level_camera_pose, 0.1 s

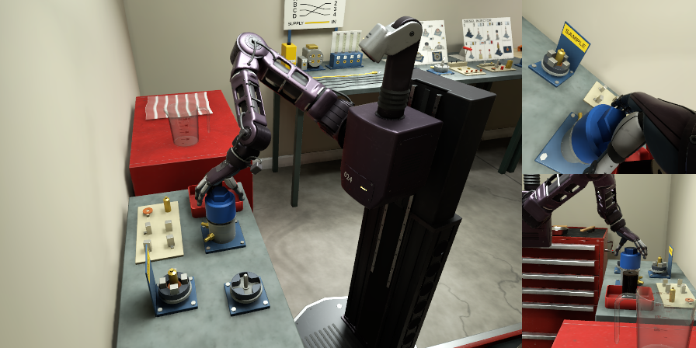R -107 572 787, 1 100 0, -99 1 -15, 81, tips 12 -16 100, 18 95 100, 3 96 102, -11 96 99, -22 90 85. Base. Camera 703, 0 53 85, 100 0 0
R473643447501600500401501485081t500500500i500500500m500500500r500500500l500500500 B500500500

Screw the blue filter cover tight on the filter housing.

R473643447500600500421501439081t500500499l499503497
